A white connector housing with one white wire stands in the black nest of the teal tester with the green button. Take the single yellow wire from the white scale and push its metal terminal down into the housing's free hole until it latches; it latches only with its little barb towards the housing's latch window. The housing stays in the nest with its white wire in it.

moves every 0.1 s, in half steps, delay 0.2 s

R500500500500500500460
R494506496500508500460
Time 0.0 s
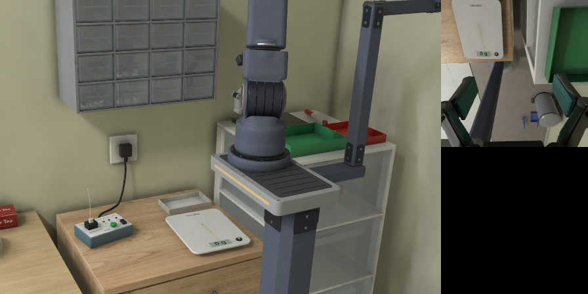C520 R532611621500600500587500549096e529503566

R485516489500520500460
R474528482500536500500
R463538476500550500500
R456546470500560500460
R453548469500566500460
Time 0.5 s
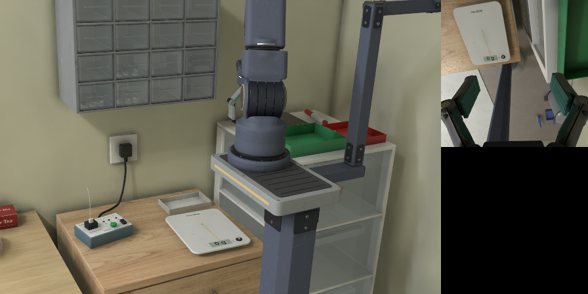C520 R525618616500600500598500519081e526504567

R451550468500570500460
R451550468501572502460
R453550469500572504460
R456552470498572507466
R459552473498570512500
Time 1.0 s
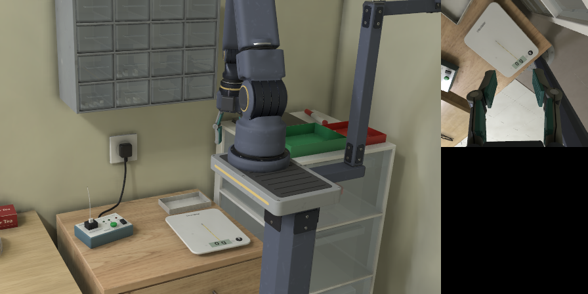C520 R513631608499600500591501460040e516508573

R463552476500568517500
R470550479501562523500
R479544485501556525500
R485540489501550525500
R488538492503548529500e667580563
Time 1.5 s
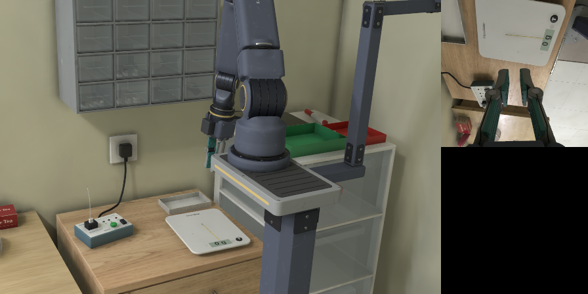C520 R504645602484599504550512414015e525516588

R487536494506548532500e676606549
R489534500508548536500e664622530
R493532505511546539500e620612515
R497532508512544541500e568594514
R498534505511544543500e540590519
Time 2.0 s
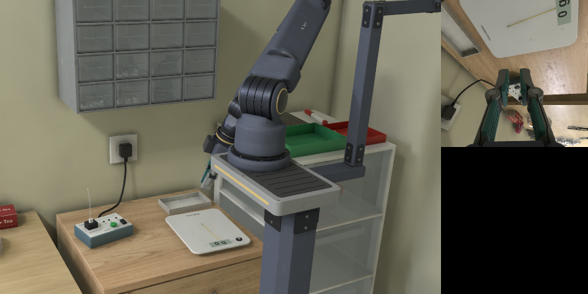C520 R501657601459588524496525403015e564544600

R501532502511546545500e531602518
R503532501512548547500e526620516
R505534502513550549500e519636510
R506536504515550550500e510646503
R508538503515550548500e499648492
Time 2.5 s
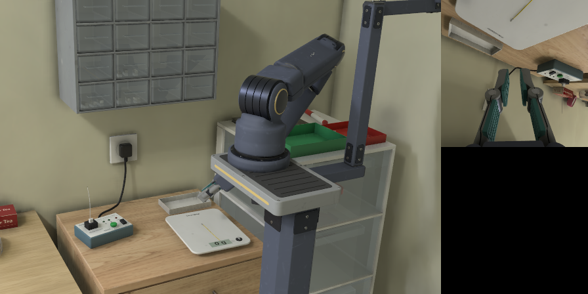C520 R502666601444561555444521420015e572574604

R508536503513546544500e491634482
R507532502511540539500e485614478
R507524502507532529500e477582485
R505518502505522519500e474554493
R503510501504512509500e484528498
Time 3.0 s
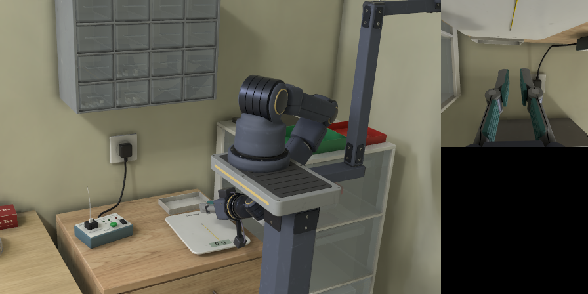C520 R503674602451536579416503446015e570607600

hold
hold
hold
R497520508e480508508
R495542515e460516514
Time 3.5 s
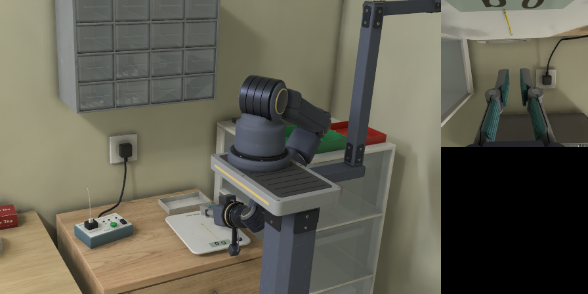C520 R504676602453533582413500451015e567610600

R495548515e454520514
R495544510500502500500e459520510
R498534505e473518502
R501524502
R500512500
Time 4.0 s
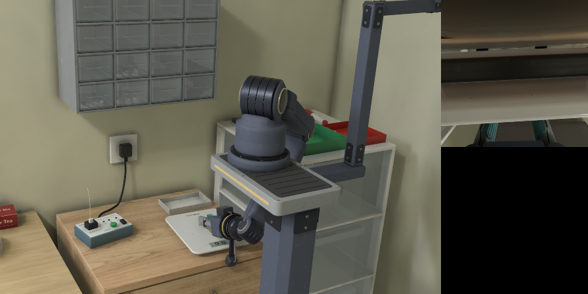C520 R502687605454532583413500451015e557616602

hold
hold
R500500500
R500496500
hold
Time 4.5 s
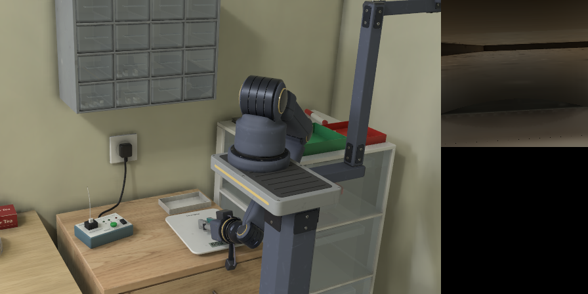C520 R503688605454532583413500451015e557616602

R499498503
R499502503
R500506500
R499506498
R500506500
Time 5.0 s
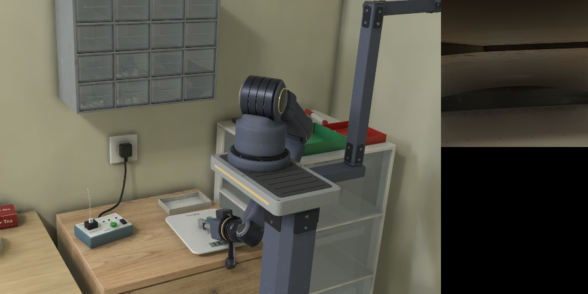C520 R502688605454532583413500451015e557616602

hold
hold
R500506500497500499492
R500506500497500499492
R500506500497500499492
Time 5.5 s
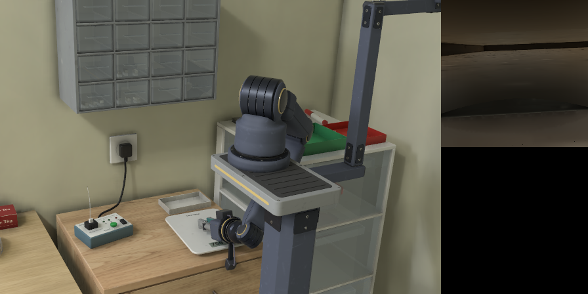C520 R502688605454532583413500451015e557616602

hold
hold
R499506498497500499494
R499506498497500499493
hold
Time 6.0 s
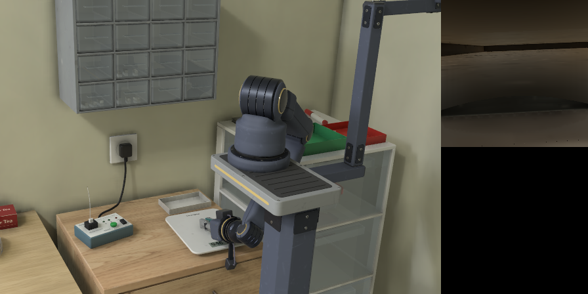C520 R502688606454532583412500452002e557616602

hold
hold
hold
hold
hold
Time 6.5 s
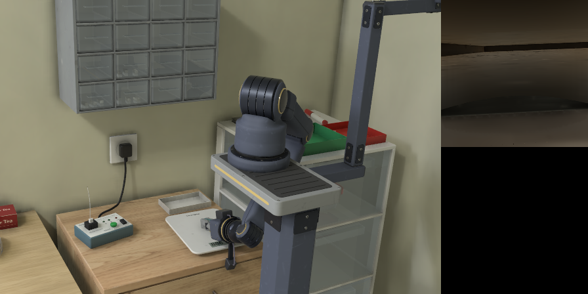C520 R502688606454532583412500452000e557616602

hold
hold
hold
R500502500495498498500
R500500500489498494500
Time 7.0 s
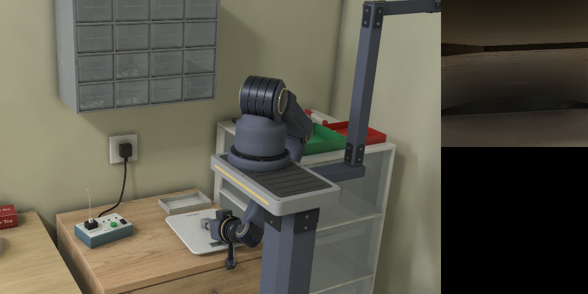C520 R502688606454532583412500452000e557616602

R498500501484500491500
R498500501480500488500
R499500503477500485500
R499502503475500486500
R499504503473500487500e488450524
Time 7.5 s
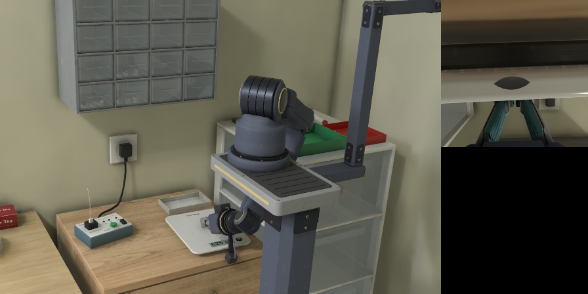C520 R502687606458548577413500451000e558608606

R497504503473498485500
R497502503474498484500
R496502501475500486500
R498504501479500489500
R498504501483500490500
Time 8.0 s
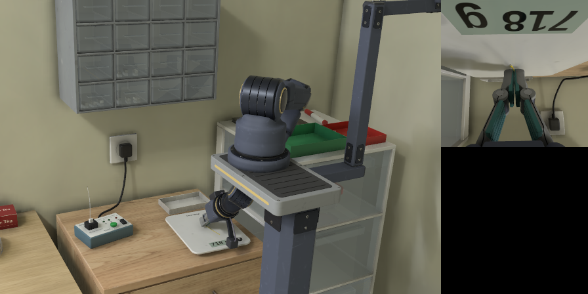C520 R501687607466571561413500451000e554593611

R498504501486500492500
R500504500490500495500
hold
hold
R499482498
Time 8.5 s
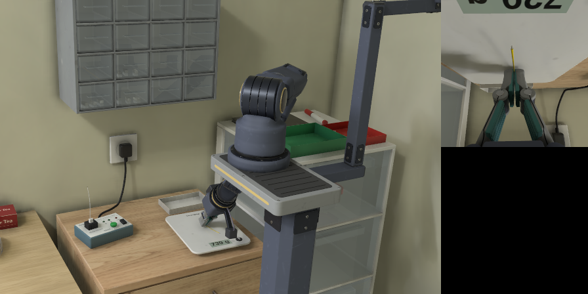C520 R501686607469577556413500451000e552587613

R499462496497502499500
R491452493491510499500
R483456483485518500500
R477472475481524497500e469474508
R476486471480526497500e463488510
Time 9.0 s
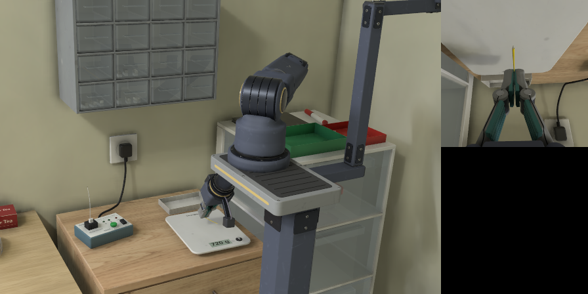C520 R499677605474581552409497458000e551578614

R476492471478528498500
R475492473476528499500
R475492473476528499500
R476492473478528498500
R476494473478528498500
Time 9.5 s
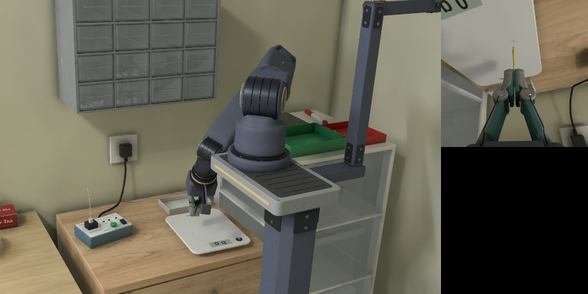C520 R493674598487591538401493485000e543576616

R475494473477528501500
R473494474477528501500
R472494477477528501500
R469494480477528502500
R467494483478528504500
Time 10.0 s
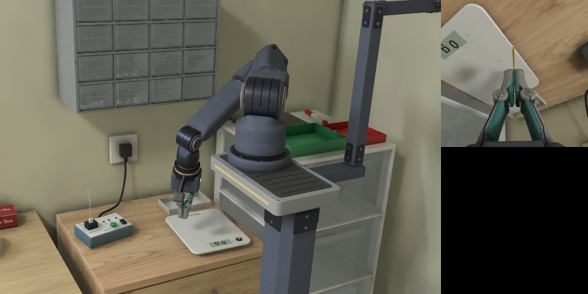C520 R485672590496598520401493513000e538576616

R466496485477528507500
R465498488478528509500
R464498491480528510500
R464498491480528510500
R464498495480528510500e516528498
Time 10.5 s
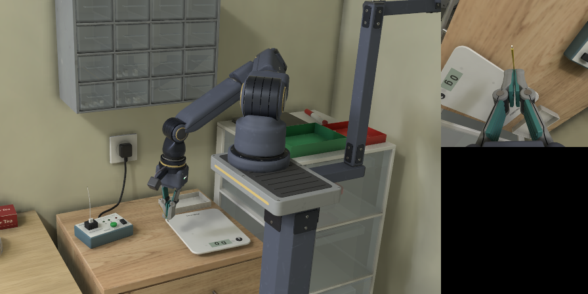C520 R476671586492600500409493541000e539580616

R463498498481528512500
R461500500482528514500
R460502501482528516500
R458502503483528517500
R459502505483528517500
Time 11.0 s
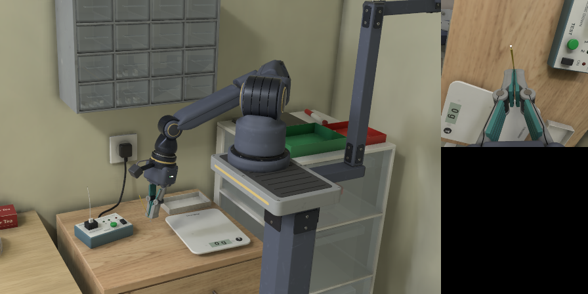C520 R465671586479597486424493565000e542587615

R460502507483528517500
R460502507485528517500
R458500508485528517500e515544488
R458500508485528517500
R461502509484526515500
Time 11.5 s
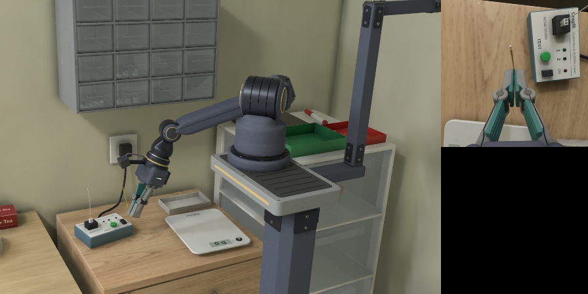C520 R454672588460589479446495584000e546598613

R464502508486524514500
R472502505490520513500
R480500504493514509500
R490500502
hold
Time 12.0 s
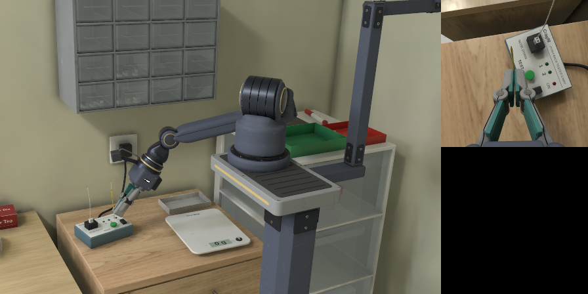C520 R445672589445581479464500593000e548607610

R500500500500500500500
hold
R498500501500498500500
R483502507500488500500e473480513
R467502515500478500500e445460524
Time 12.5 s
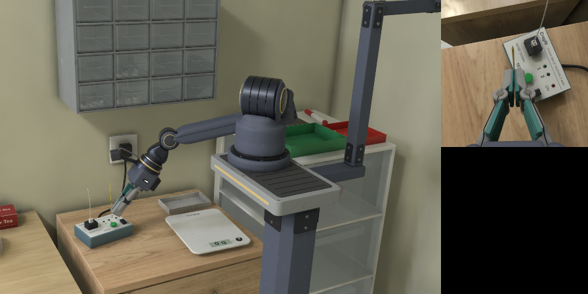C520 R444672590445581478463500593000e547607610

R457500521502472499500e430454525
R451500524503470501500e432476514
R455500518501474504500
R462502508501480502500
R477506501
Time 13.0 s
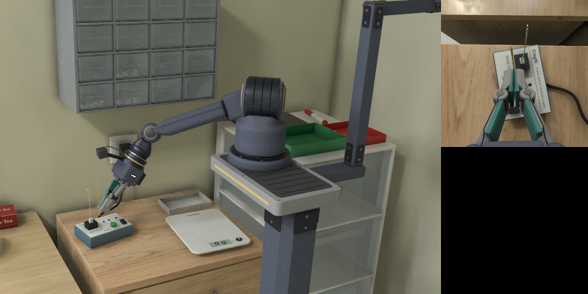C520 R433672594451581467443499582000e531600614

R488508498e481494501
R497508497501500502500e492492501
Re498496501
R500500500
hold
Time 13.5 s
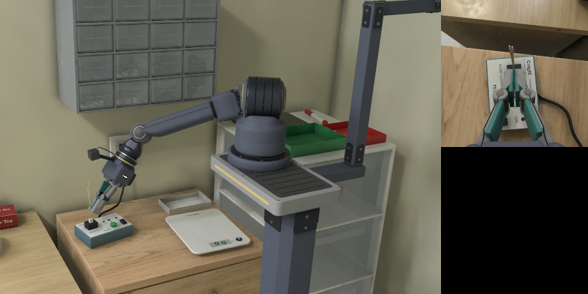C520 R430674594452580465439498579000e526600614

hold
R503502501
hold
R500504500
R500504500
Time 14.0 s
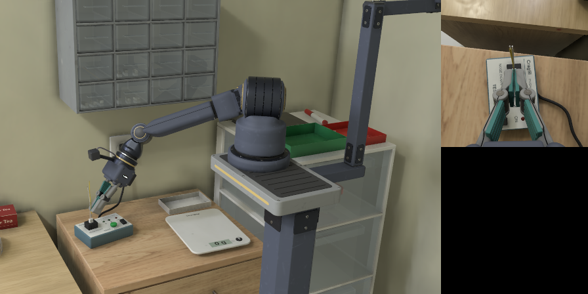C520 R430674594452580465439498579000e526600614

hold
R500502500
R500502500
R500504500
R500504500
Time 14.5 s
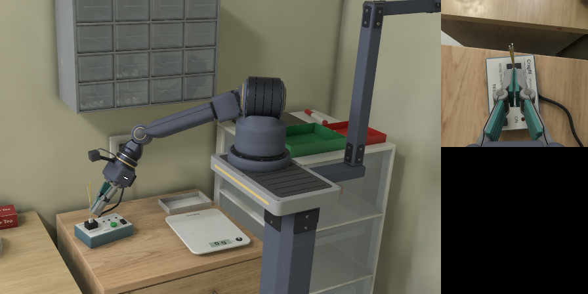C520 R430675594452580465439498579000e526601614

hold
R500502500
hold
hold
hold
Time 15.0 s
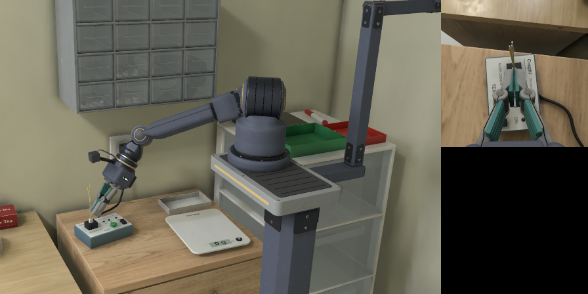C520 R430676594452580465439498579000e526601614

R500502500
R502504499
R502506499
R499506498
R499506498
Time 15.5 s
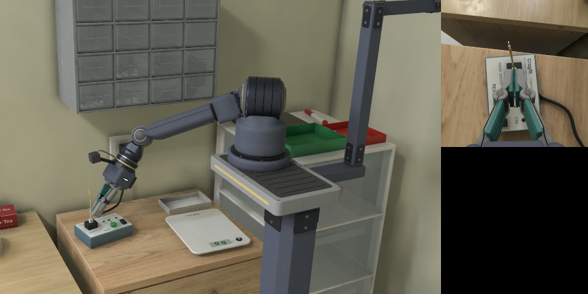C520 R430676594452580465439498579000e526602614

R502506499
R502506499e494492502
Re492492501
hold
hold
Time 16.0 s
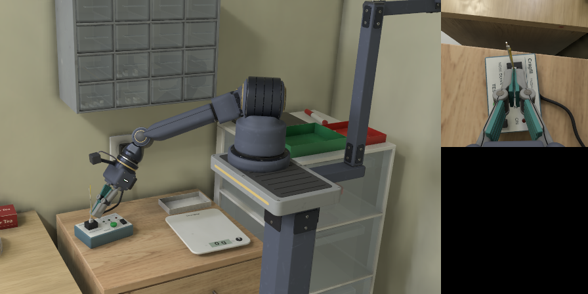C520 R430676594452580465439498579000e526601614

R500508500
hold
R501510497
R502510499501500497500
R502510499
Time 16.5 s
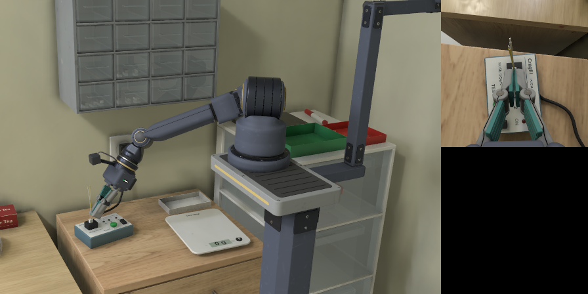C520 R430677594452580465439498579000e526601614

R502512499
R502514499
R502516499
R502516499
R504516499
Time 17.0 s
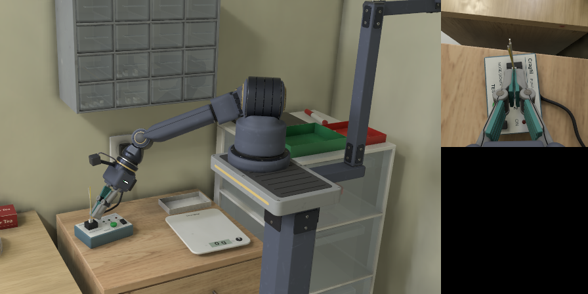C520 R430678594451580465439498579000e526602614

R503518497
R503520497
R502518499
R502516499e489498500
Re489496500
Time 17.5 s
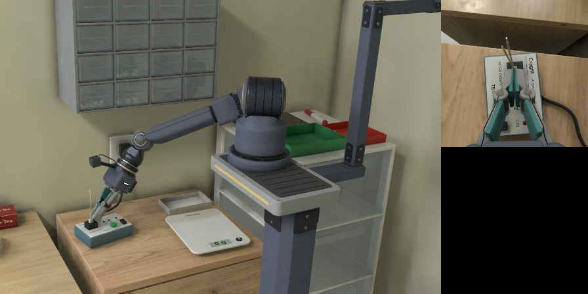C520 R430679594451580465439498579000e526602613

hold
R502510499e490494502
R500506500e488486503
R500504500e488488503
R500500500
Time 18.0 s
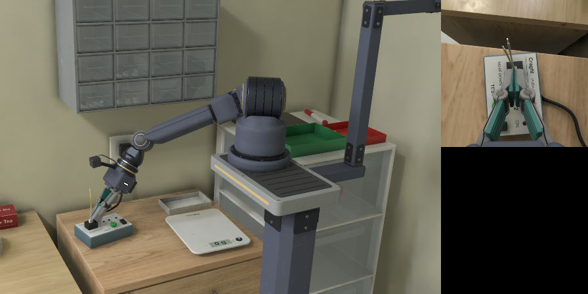C520 R430679594452580465439498579000e525600614

hold
hold
R500500500500500500526
hold
hold
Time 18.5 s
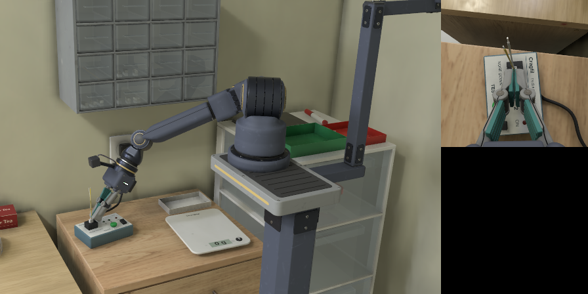C520 R430679594452581465439498579000e524599614

hold
hold
R498500501
hold
hold
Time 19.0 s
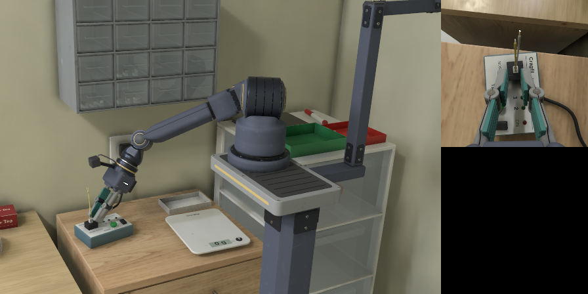C520 R430679594452581465439498579026e524599614

R503500501
R515498511
R529494519500502500500
R540488510499510498500
R549482498497520499500
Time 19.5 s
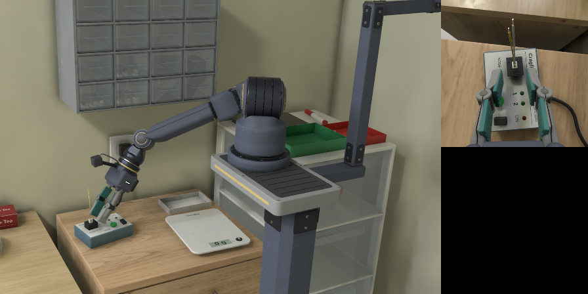C520 R433678596452581465439498580032e527599614

R549472494497524499500
R545462493499526498500
R538456494499526498500e529426503
R532454494498524501500e528436500
R525460492498518501500e533468496
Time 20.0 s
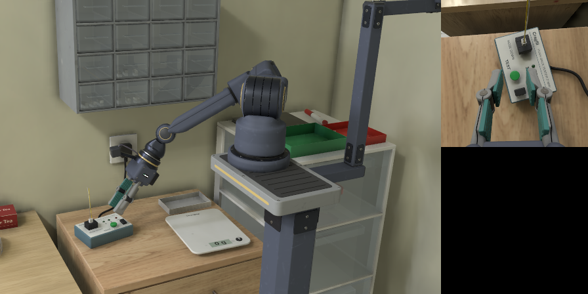C520 R445669595446581476459499591032e538582616

R517470495499514498500e567550484
R509484501499510498500e560574483
hold
hold
hold
